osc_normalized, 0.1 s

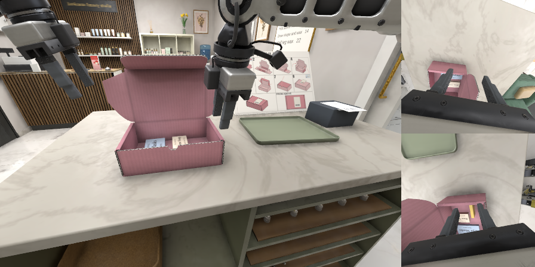R 451 -132 995, 25 2 -97, -97 -4 -25, 42. L 542 180 1061, 17 -21 -96, 98 0 18, 68. Base. Head -12 27. Camera 130 -18 1122, 87 -18 -45, -20 -98 0

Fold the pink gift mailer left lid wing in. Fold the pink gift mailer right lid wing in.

[0.001, -0.123, 0.047, 0.003, -0.003, 0.057, 0.09, 0.000, 0.000, 0.000, 0.000, 0.000, 0.000, -0.23, 0.000, 0.000, 0.000, 0.000, 0.000]
